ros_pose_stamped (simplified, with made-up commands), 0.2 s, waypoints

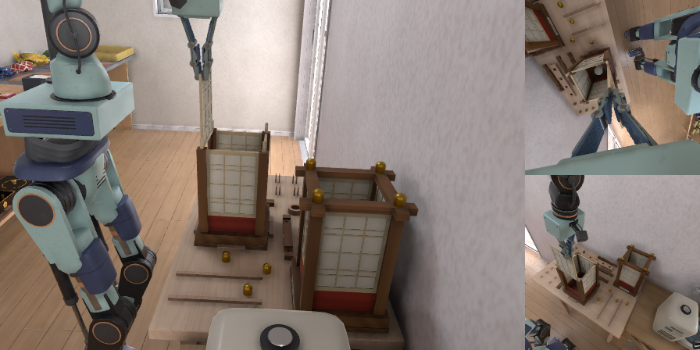R 332 -75 428, 1 21 -98, -100 4 0, 5. Base. Camera 473 -1001 601, 0 91 -41, 100 2 4
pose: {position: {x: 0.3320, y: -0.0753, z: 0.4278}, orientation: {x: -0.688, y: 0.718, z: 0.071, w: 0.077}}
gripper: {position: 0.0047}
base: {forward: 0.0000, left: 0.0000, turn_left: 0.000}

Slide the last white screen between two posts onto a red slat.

pose: {position: {x: 0.3321, y: -0.0749, z: 0.4260}, orientation: {x: -0.689, y: 0.718, z: 0.071, w: 0.078}}
gripper: {position: 0.0000}
base: {forward: -0.0001, left: 0.0000, turn_left: 0.000}
